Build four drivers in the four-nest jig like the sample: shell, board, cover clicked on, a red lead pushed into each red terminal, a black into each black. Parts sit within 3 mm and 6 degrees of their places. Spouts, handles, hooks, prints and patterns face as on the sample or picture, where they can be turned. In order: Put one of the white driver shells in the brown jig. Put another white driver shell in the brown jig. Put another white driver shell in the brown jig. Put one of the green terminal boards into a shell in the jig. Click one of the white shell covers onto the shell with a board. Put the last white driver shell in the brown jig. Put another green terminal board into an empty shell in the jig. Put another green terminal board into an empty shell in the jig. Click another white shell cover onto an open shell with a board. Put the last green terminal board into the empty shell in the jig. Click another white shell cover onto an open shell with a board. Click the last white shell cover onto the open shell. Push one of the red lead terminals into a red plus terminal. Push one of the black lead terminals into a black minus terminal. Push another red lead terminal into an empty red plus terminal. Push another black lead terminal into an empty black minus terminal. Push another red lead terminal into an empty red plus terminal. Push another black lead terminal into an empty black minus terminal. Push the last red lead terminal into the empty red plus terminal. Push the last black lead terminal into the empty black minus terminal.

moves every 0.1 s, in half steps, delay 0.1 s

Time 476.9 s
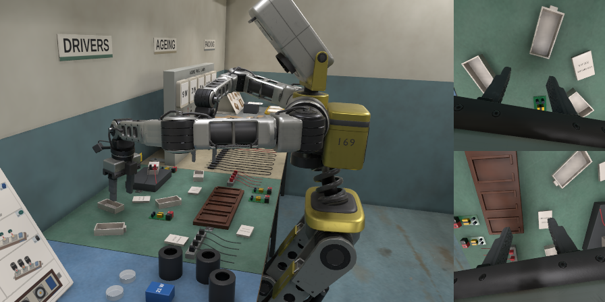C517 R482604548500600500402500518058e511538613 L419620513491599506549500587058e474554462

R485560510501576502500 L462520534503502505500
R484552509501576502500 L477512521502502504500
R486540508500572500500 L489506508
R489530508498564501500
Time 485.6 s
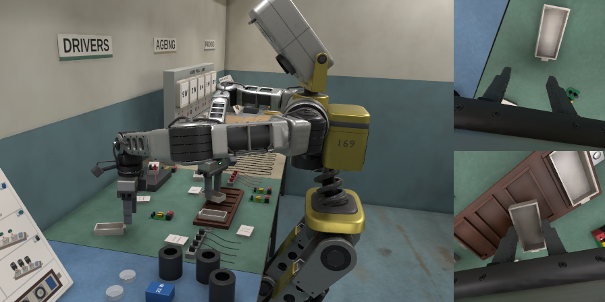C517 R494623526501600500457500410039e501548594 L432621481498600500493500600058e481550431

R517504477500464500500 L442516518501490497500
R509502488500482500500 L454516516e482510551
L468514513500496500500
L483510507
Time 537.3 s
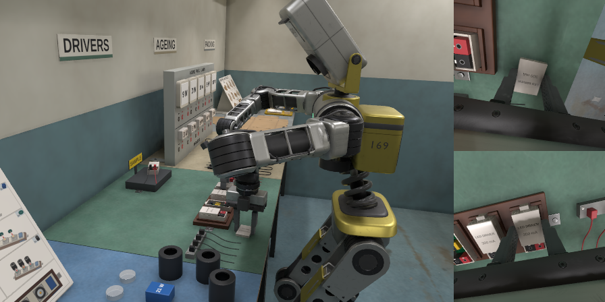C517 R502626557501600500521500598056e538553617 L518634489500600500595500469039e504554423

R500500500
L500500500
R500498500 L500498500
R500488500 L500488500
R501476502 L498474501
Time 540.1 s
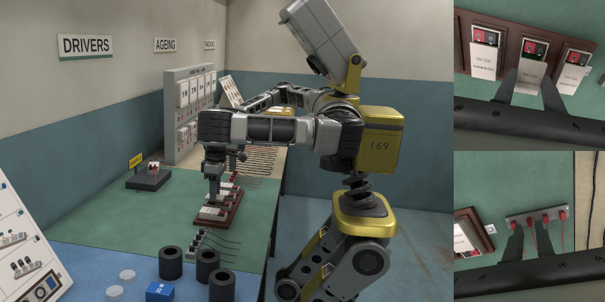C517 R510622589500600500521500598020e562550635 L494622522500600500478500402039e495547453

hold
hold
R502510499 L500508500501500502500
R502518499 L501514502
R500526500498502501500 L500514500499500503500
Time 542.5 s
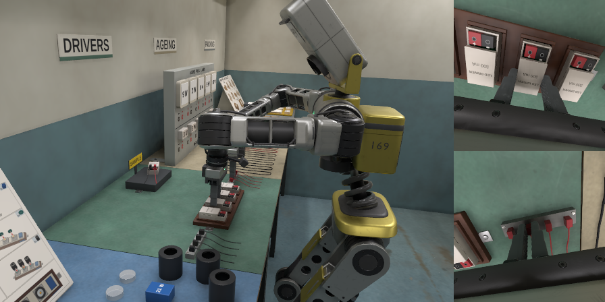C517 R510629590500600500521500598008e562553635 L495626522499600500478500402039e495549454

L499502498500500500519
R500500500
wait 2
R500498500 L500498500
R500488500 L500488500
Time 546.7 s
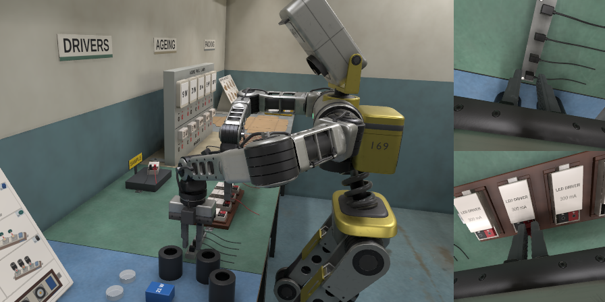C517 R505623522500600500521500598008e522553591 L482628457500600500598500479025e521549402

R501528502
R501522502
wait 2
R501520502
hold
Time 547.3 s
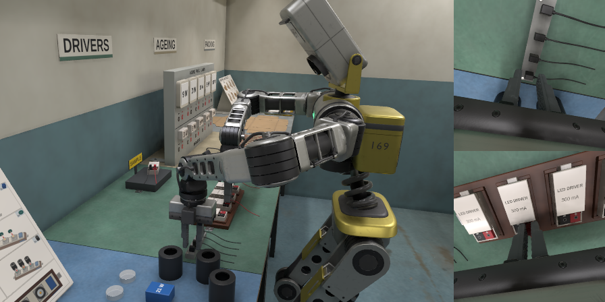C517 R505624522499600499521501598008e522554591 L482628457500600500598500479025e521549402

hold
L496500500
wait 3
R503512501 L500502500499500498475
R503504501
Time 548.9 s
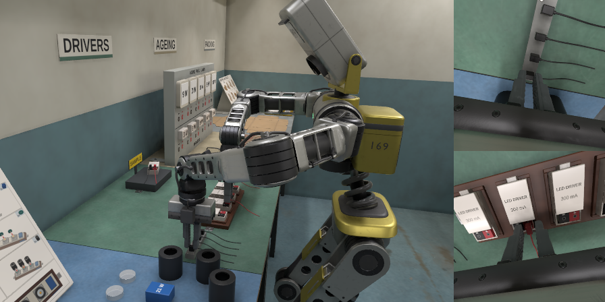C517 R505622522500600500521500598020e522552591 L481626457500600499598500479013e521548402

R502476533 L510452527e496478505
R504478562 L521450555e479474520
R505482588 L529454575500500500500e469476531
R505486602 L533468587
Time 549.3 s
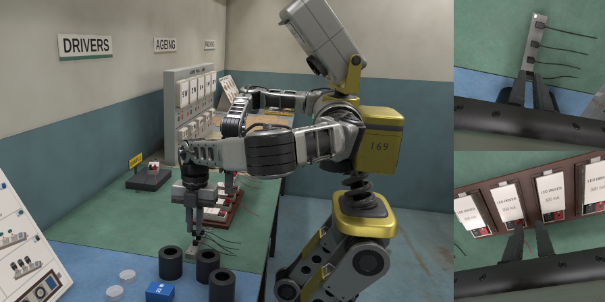C517 R506617532500600500521500598020e527549602 L484616466500600500598500479013e517543406

R506490604 L533482587
R506496604 L533494587
R506502604 L533498587
R506512604 L534502588e456490570
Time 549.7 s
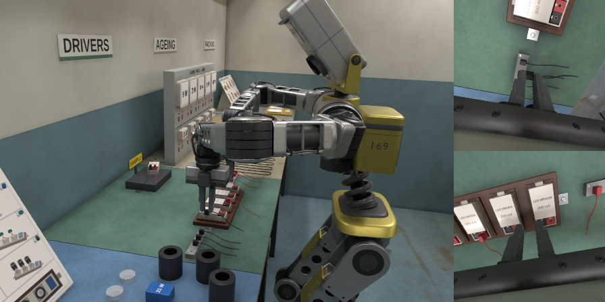C517 R507616554500600500521500598020e540548620 L491613484500600499598500479013e507542418

R507522601 L533504589e458492577
R506526595 L532508588e463496582
R505528584 L532512585
R504522562500500500500 L530514580
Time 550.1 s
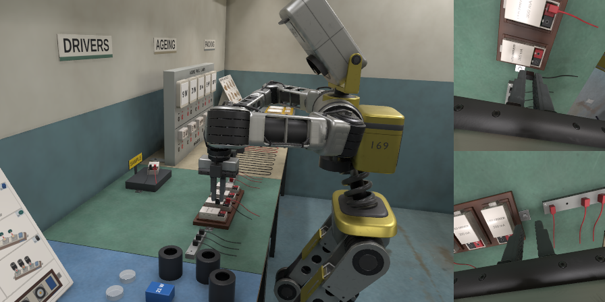C517 R508620575500600500521500598020e554550631 L499614503500600499598500479013e499541436

R502514538 L527514572
R501506518 L520514553
L513512532
L505508513
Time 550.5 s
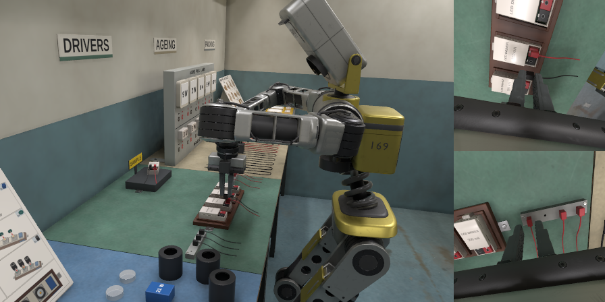C517 R508623582500600500521500598020e558551633 L504617517500600499598500479013e496543448

L502502504
hold
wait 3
R500508500 L499506498
R500518500 L497512499
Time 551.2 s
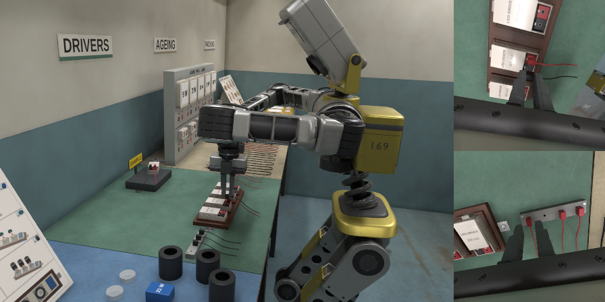C517 R508623582500600500521500598020e557551633 L504618518500600500598500479013e496544449

R500528500 L498514501
R499530498 L501512502
R499522498e494500497 L500510500
R500514500e497496499 L500512500
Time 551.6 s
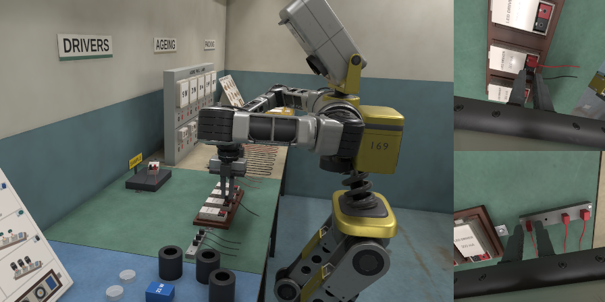C517 R508628582500600500521500598020e556553632 L504620518500600500598500479013e495545449

Re500500500 L500514500
R500502500 L500520500
L500522500
L499526498
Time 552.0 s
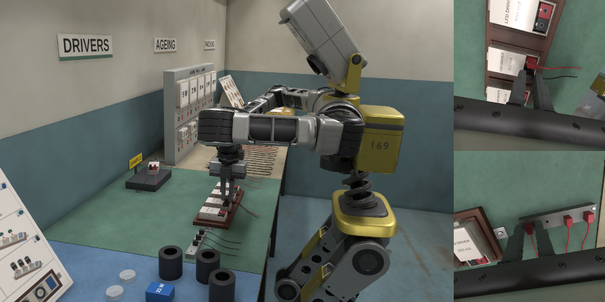C517 R508629582500600500521500598020e556553632 L504622518500600500598500479013e495546450

hold
L501518497
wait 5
R496500500
hold
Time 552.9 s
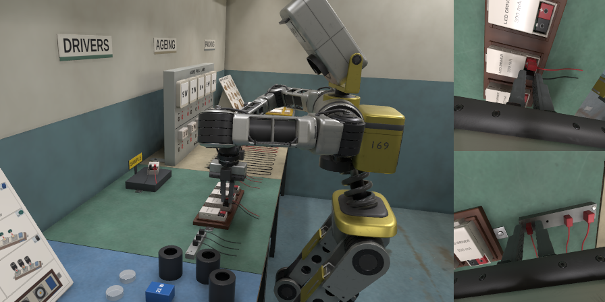C517 R508629582500600500521500598020e556553632 L504623518500600500598501479013e495547450

hold
hold
R500502500499500498480 L501510497
L501502497
R500500500500500500500 L501500497
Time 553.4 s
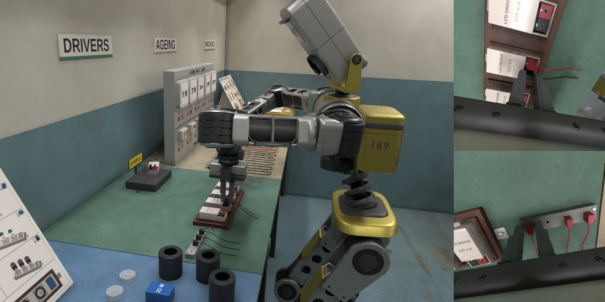C517 R508629582500600500521500598008e556553632 L504623518500600500598500479013e495547449

L501500497500500500512
hold
L500500500
hold
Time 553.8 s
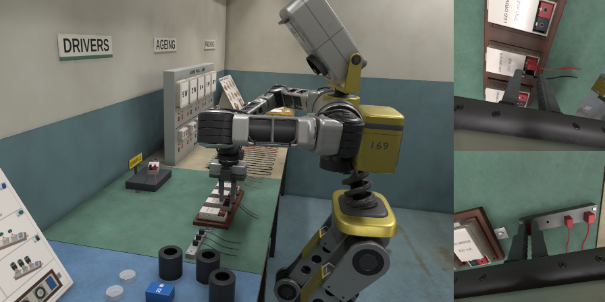C517 R508629582500600500521500598008e556553632 L504623518500600500598500479025e495547449

R500498500 L500498500
R500488500 L500488500
R499474498 L499476498
R500460488 L495478487
R501452472 L486486471e506486469
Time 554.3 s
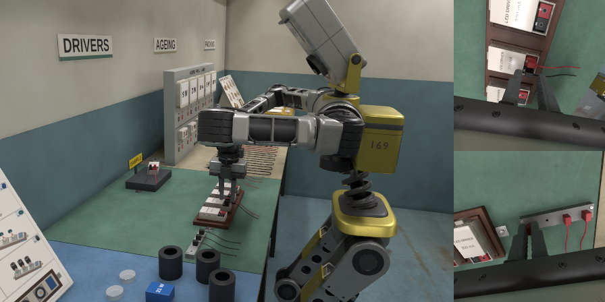C517 R508626582500600500521500598008e556551632 L504620517500600500598500479025e496545447

R500450445 L475488441e514482442
R500458425 L464486417
R501472413e440486457 L457488405
R500488411e440488453 L459494404
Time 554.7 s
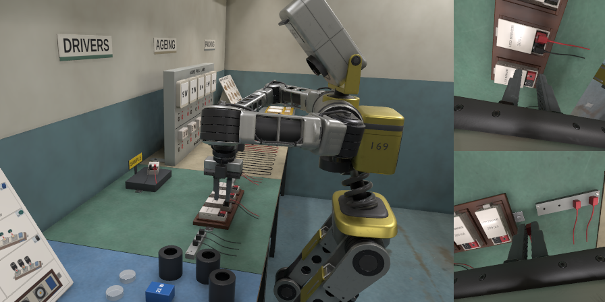C517 R508616569500600500521500598008e547548626 L498617503500600500598500479025e500541431

R500502411 L460508406
R501508413 L460520406
R501508418 L458522411
R501514427 L466526421
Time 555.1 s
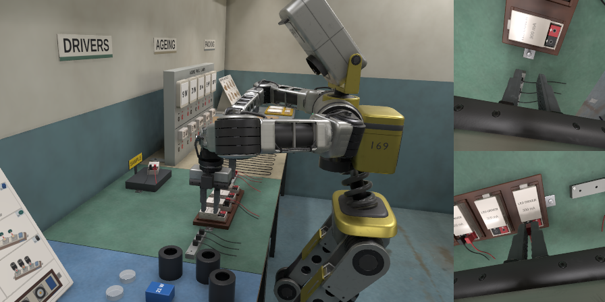C517 R508616550500600500521500598008e535548614 L489619483500600501598500479025e509544415

R501514447 L476522443
R501512468 L485514465
R500506487 L493508483
hold
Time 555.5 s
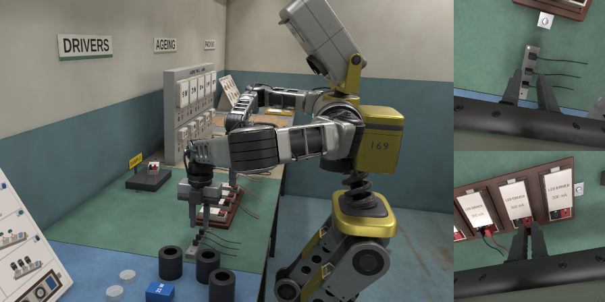C517 R509618540500600500521500598008e530550608 L485623472500600500598500479025e513546409

R500500500501500502500
hold
R500500500500500500500
hold
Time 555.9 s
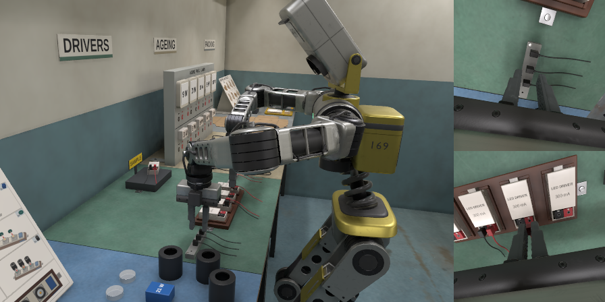C517 R509618540499600500521500598008e530550608 L485623472500600500598500479025e513546409

hold
hold
L501498502
hold
hold
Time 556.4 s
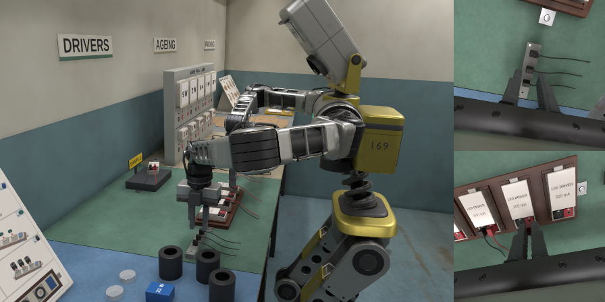C517 R509618540500600500521500598008e530550608 L485623472500600500598500479025e513546409

hold
R500508500 L500508500
R501514502500498500500 L502516499
R500514500 L502522499
R500510500 L500522500
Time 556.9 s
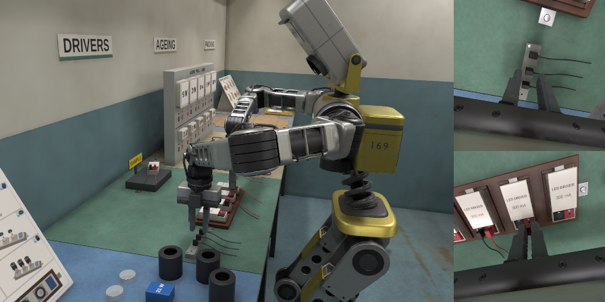C517 R509621540500600500521500598008e530551608 L485625472500600500598500479025e513547410

R500510500 L500518500
R500512500 L500512500
R500514500 L500506500
R500520500
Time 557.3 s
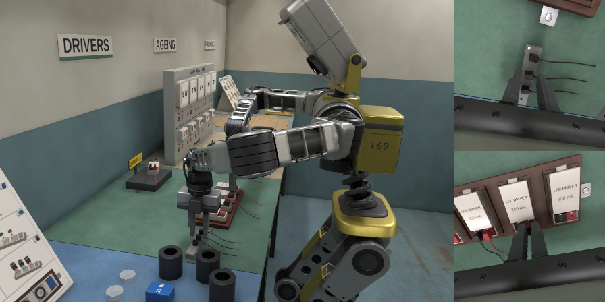C517 R509622540500600500521500598008e530552607 L485628472500600500598500479025e513548410

R500524500
R500526500
R500522500
hold
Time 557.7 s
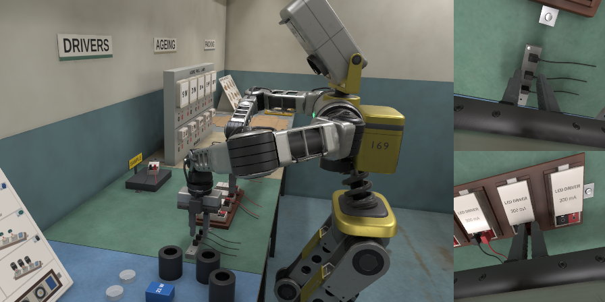C517 R508624540499600500521500598008e530553607 L485628472500600500598500479025e513548410

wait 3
L496500500
hold
hold
L498502501
hold
L500502500499500498475
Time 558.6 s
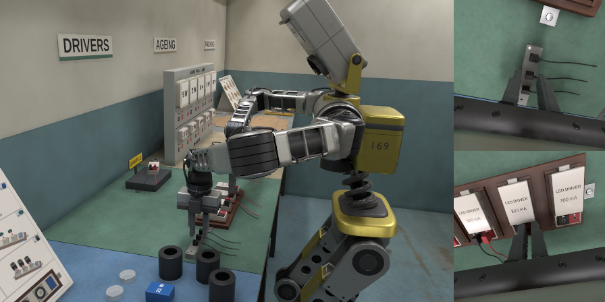C517 R508624540499600500521500598008e530553607 L485628472500600500598500479025e513549410

R503512501
R503504501 L498500501500500500500
R502502499
R502502499500500500512
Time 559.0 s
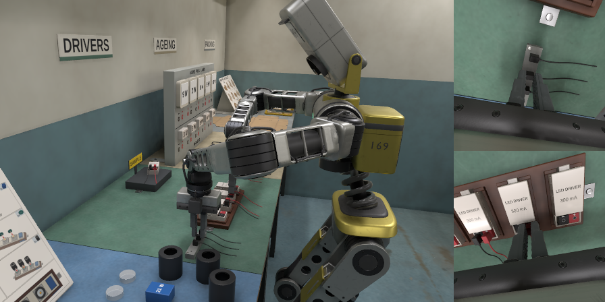C517 R508624540499600500521500598008e530553607 L485628472500600500598500479013e512549410

hold
hold
R500500500
R500498500 L500498500e500492500
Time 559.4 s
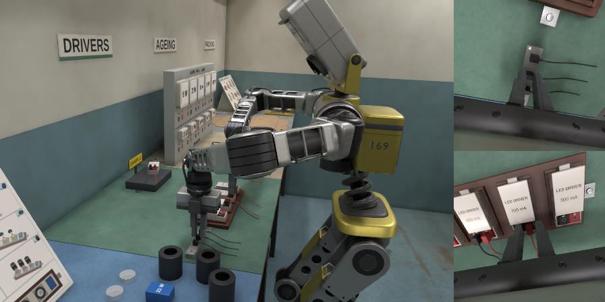C517 R509624540499600500521500598020e530553607 L485628472500600500598500479013e512549410

R500488500 L500488500e499488503
R499476503e500482500 L501474502
R500472513 L506460511
R501476531 L509448525
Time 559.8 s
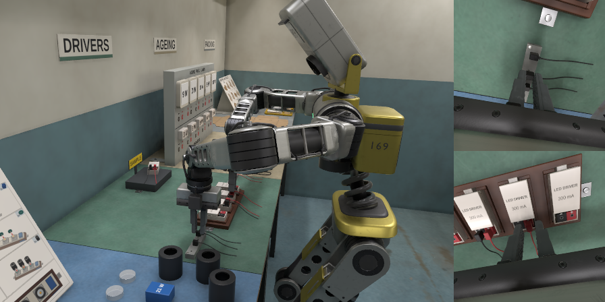C517 R508620541499600500520500598020e531550608 L485623473500600500598500479013e513545410

R503480560 L517440548
R505482584 L526440568
R505486597 L531458579
R506492599501500497500 L530478580
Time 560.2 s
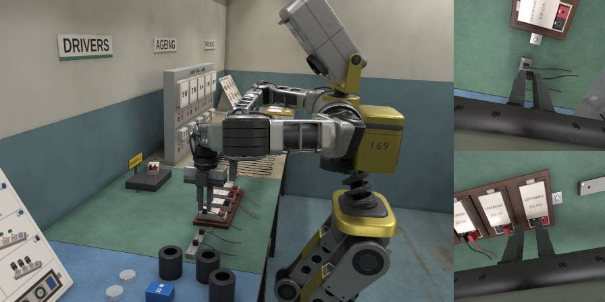C517 R509616557499600500521501598020e541548621 L490611486500600500598500479013e507541418

R505498597 L529490578e465488565
R505502597 L530494580e467488573
R505510597 L530498580e470490575
R506520595500502500500 L530500580
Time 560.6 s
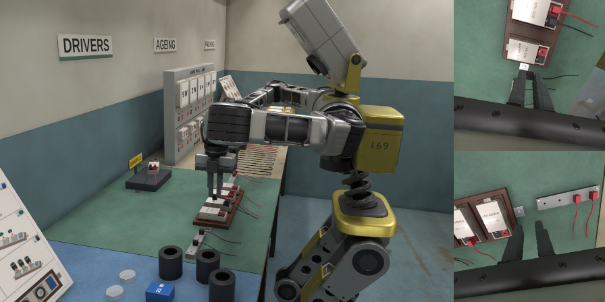C517 R510617578500600500521500598020e556548632 L496610503500600500598500479013e500538433

R506526590 L529504578
R505526581e551504522 L529508578
R503522560e532500512 L529514578
R501514536 L529520578
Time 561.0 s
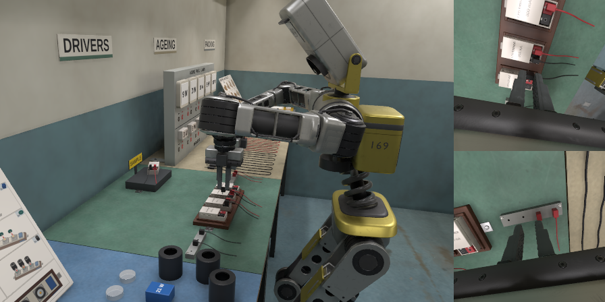C517 R511622595500600499521501598020e567550637 L502611520500600500598500479013e496539450

R500508516 L528526573
L525526566
L517520548
L511514528
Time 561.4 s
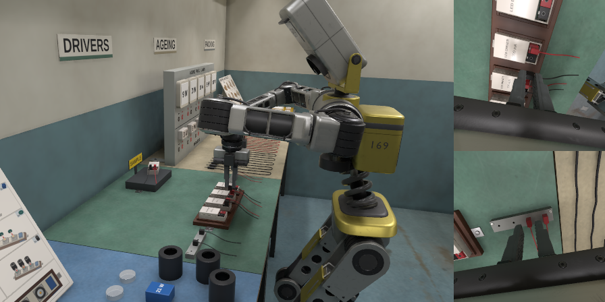C517 R511623597500600500521500598020e568550638 L508617534500600500598500479013e495543465

L504506511500498500500
L502502504
L500500500
hold
hold
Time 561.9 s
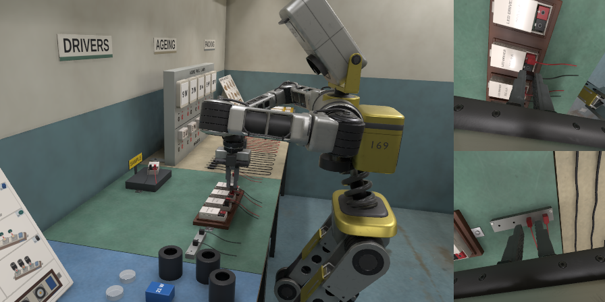C517 R511623597500600500521500598020e568550638 L508617535500600500598500480013e495544467

hold
hold
R502500499 L501500497
hold
L500500500
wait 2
R500508500 L500506500
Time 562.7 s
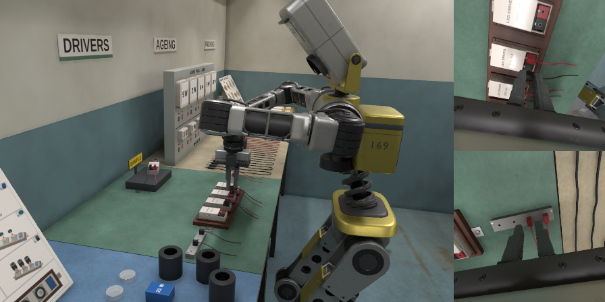C517 R512623597500600500521500598020e568550638 L508617535500600500598500480013e495544467

R500518500 L499512503502502499500
R500526500 L499514503
R500528500 L500510500
R500522500 L500510500
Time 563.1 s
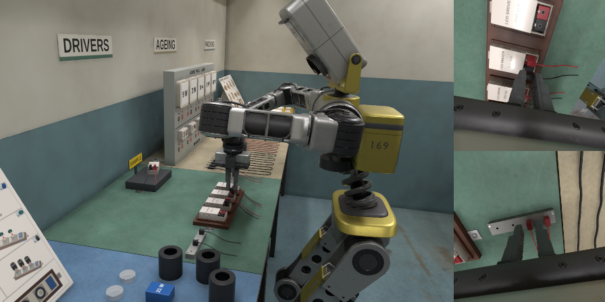C517 R512628597500600500521500598020e568552637 L508620535501600500598499479013e495545467

R498514501 L500512500
L500516500e501498506
R500502500 L500520500e501500506
L500522500e500508504
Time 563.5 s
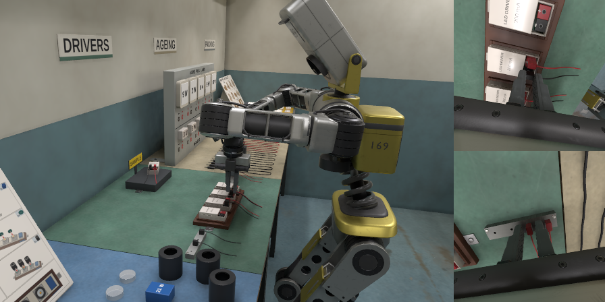C517 R512629597500600500521500598020e567553637 L508622535500600501598500479013e495545467

L500524500e499518503
Le500510504
hold
hold
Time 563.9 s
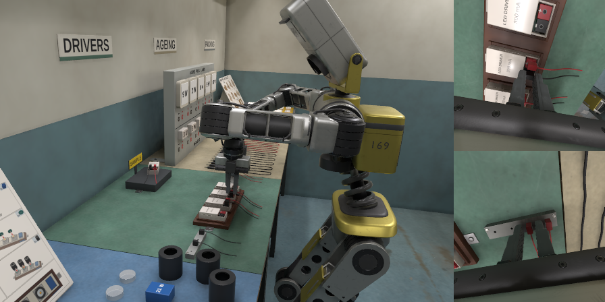C517 R512630597500600500521500598020e567553637 L508623536500600501598500479013e495546468

hold
R498500501500500500480 L501508497
L501502497
L502500499
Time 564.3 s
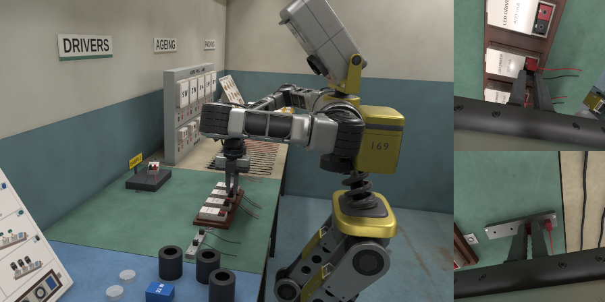C517 R512629597500600500521500598008e567553637 L508623536500600501598500479013e495546467

L502500499498500501512
L502500499
hold
hold
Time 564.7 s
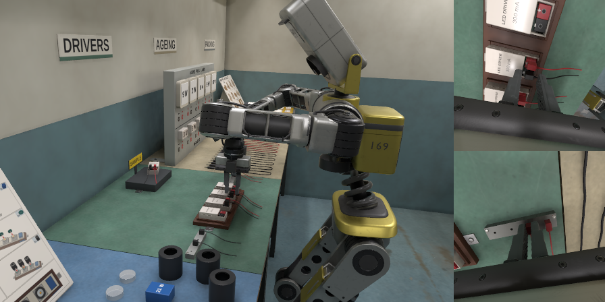C517 R511629597500600500521500598008e567553637 L508623535500600500598500479025e495546468

R500498500 L500498500
R500488500 L500486500
R501474497 L499476498
R501460486 L495478487
R501452468 L488486470
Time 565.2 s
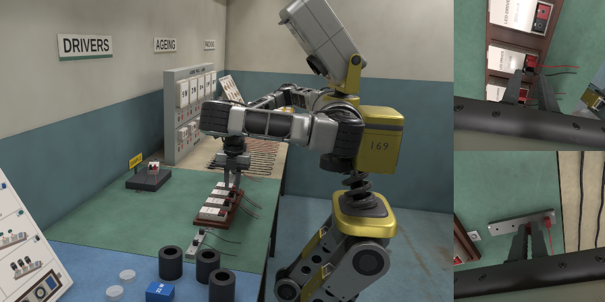C517 R512624596500600500521500598008e568551637 L508619534500600500598500479025e495544466

R500454434e465480485 L477488442
R501462406e444482476 L467486418
R504480393e428486464 L462486405
R504496395e424498457 L461490403
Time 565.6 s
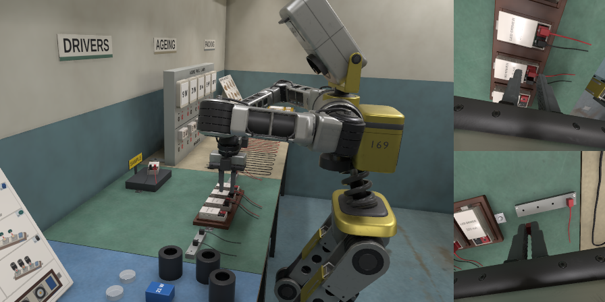C517 R512616578500600500521500598008e557547633 L502616519500600501598500479025e496541449

R504506402e430504456 L462496405
R502512412 L462502405
R501510436 L464512404
R500504459 L463518406
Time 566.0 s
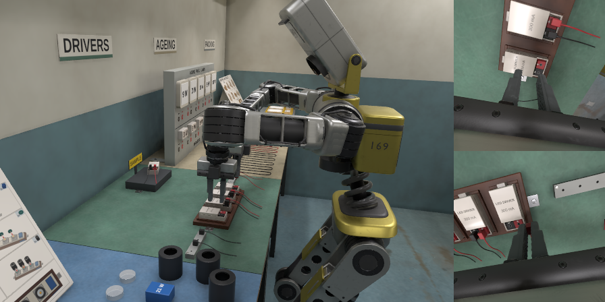C517 R513618560500600500521500598008e544549623 L493617498500600501598500479025e501542429

R501504481 L466526412
R500502496500498500500 L469528421e530510447
L477522442
L485514465
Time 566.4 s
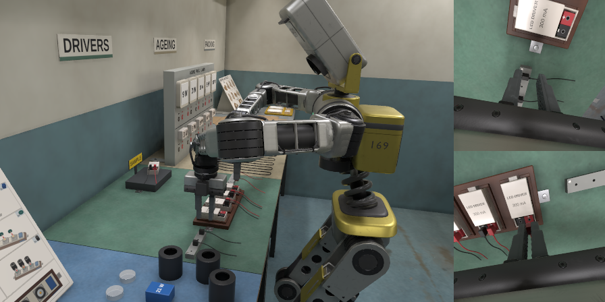C517 R513618557500600500521500598008e542549622 L487622481500600500598500479025e508544416

L493508483
hold
R500500500
hold
hold
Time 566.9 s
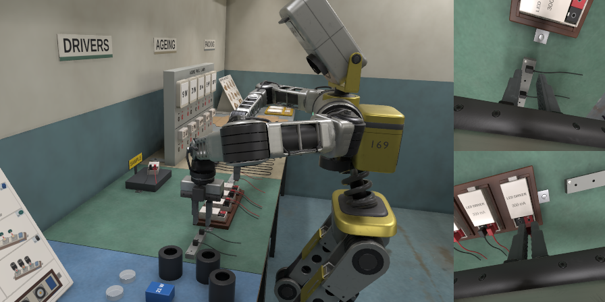C517 R513619557500600500521500598008e542549622 L486623479500600500598500479025e509545415

hold
L501500502
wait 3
R500506500500498500500 L500506500
R500512500 L498514501
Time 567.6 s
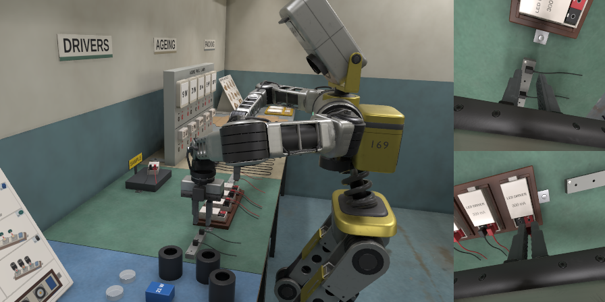C517 R513619557500600500520500598008e542549622 L486623480500600500598500479025e509545415

R500514500500498500500 L498520501
R498510501 L500522500
R500510500 L500518500
R500512500 L500512500
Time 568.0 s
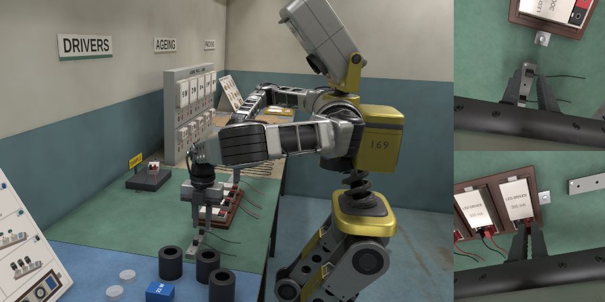C517 R513621557500600500519500598008e542550621 L486627480500600500598500479025e508547416

R500516500 L500506500
R500518500
R500522500
R501526502
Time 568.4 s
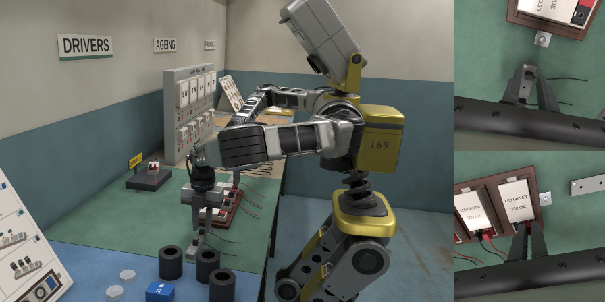C517 R513623557500600500519500598008e542552621 L486628480500600500598500479025e508547416

R501522502
hold
hold
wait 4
R503510501 L496500502499500498475
